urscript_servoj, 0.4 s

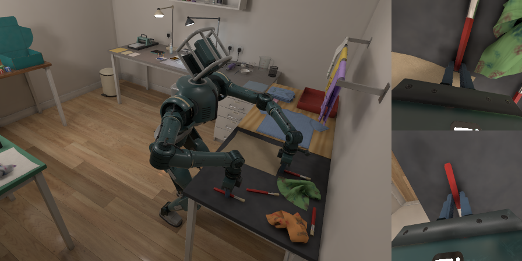R joints 99 68 -110 116 -92 78 -136, 398 -307 773, 1 0 -100, -6 100 0, 16. L joints 89 0 -100 48 96 -82 53, 574 2 773, 0 0 -100, 9 -100 0, 15. Torso joints 252. Base. Camera 576 -1010 1592, -39 73 -57, 86 50 6
servoj([1.7330, 1.1892, -1.9157, 2.0194, -1.6049, 1.3634, -2.3791]) # right
rq_move(219) # right
servoj([1.5606, -0.0003, -1.7462, 0.8431, 1.6810, -1.4346, 0.9313]) # left
rq_move(219) # left
set_torso([0.252])
set_base([0.000, 0.000, 0.0000])

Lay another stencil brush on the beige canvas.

servoj([1.7428, 1.1895, -1.9079, 2.0240, -1.5955, 1.3775, -2.3675]) # right
rq_move(255) # right
servoj([1.5712, 0.0060, -1.7404, 0.8545, 1.6830, -1.4441, 0.9361]) # left
rq_move(255) # left
